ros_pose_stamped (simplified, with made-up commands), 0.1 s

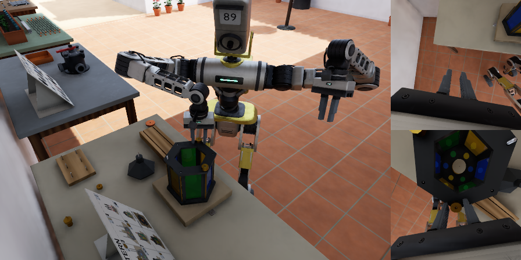R 347 -82 219, 0 -1 -100, 18 -98 1, 34. L 347 340 388, 39 0 -92, -65 -71 -27, 20. Base. Camera 1101 81 873, -77 -18 -62, -22 98 -1
right_pose: {position: {x: 0.3466, y: -0.0815, z: 0.2195}, orientation: {x: 0.996, y: 0.091, z: -0.001, w: 0.003}}
right_gripper: {position: 0.0341}
left_pose: {position: {x: 0.3472, y: 0.3400, z: 0.3878}, orientation: {x: -0.905, y: 0.376, z: -0.184, w: 0.075}}
left_gripper: {position: 0.0204}
base: {forward: 0.0000, left: 0.0000, turn_left: 0.000}

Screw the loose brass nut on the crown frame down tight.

right_pose: {position: {x: 0.3466, y: -0.0815, z: 0.2195}, orientation: {x: 0.943, y: 0.333, z: 0.000, w: 0.003}}
left_pose: {position: {x: 0.3472, y: 0.3399, z: 0.3880}, orientation: {x: -0.905, y: 0.376, z: -0.184, w: 0.075}}
base: {forward: -0.0001, left: 0.0000, turn_left: 0.000}
